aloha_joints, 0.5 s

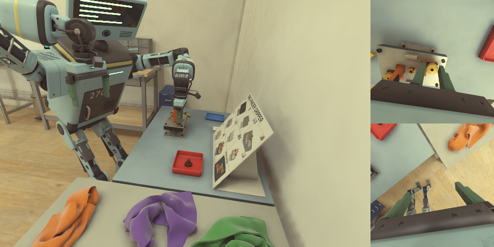R joints 11 135 34 115 133 -81 42, 407 -288 293, 0 0 -100, 0 -100 0, 110. L joints 133 23 -108 90 104 -78 83, 538 98 103, 0 0 -100, 33 -95 0, 31. Torso joints 389. Base. Camera 988 -684 531, -42 79 -45, 87 50 7
[2.318, 0.400, -1.892, 1.575, 1.806, -1.356, 1.444, 0.28, 0.198, 2.356, 0.597, 2.001, 2.319, -1.413, 0.726, 1.00, 0.389, 0.000, 0.000, 0.000]

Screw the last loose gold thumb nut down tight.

[2.279, 0.412, -1.835, 1.572, 1.774, -1.395, 0.542, 0.15, 0.199, 2.356, 0.598, 2.001, 2.319, -1.413, 0.726, 1.00, 0.388, 0.000, 0.000, 0.000]
